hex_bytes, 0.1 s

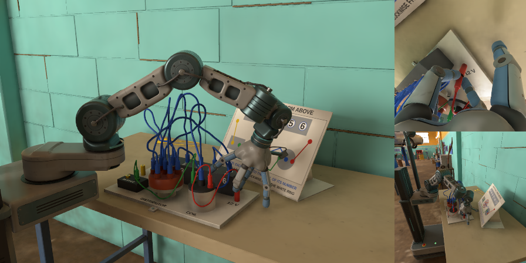R 116 477 1086, -35 91 20, -47 1 -88, 6, tips 0 -12 155, 98 0 156, 0 13 157, -98 0 156. Base. Camera 529, -1 27 96, 100 2 0

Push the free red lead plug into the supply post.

800800800800800800FFF800800800800800800800800800800800800800800800
